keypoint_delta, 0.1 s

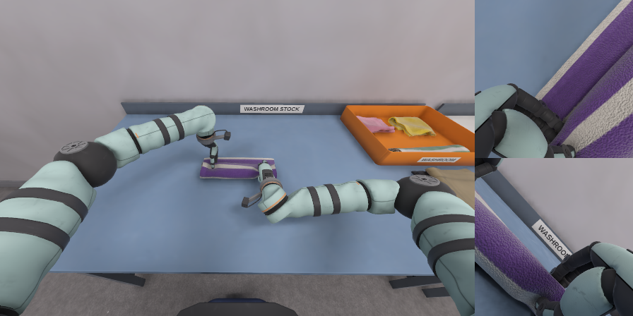R 89 470 367, 1 85 53, 2 -53 85, 13, tips 14 30 102, 17 55 104, 4 58 104. L -93 467 410, -1 85 -53, -2 -53 -85, 13, tips 13 -25 104, 17 -51 106, 3 -50 106. Base. Head 0 34. Camera 1297, 0 72 69, 100 0 0

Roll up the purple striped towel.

R500502502501492511500506489t502524488i499479492m500489497 L500501500500501504500497497t500498500i500500500m500500500 E500499
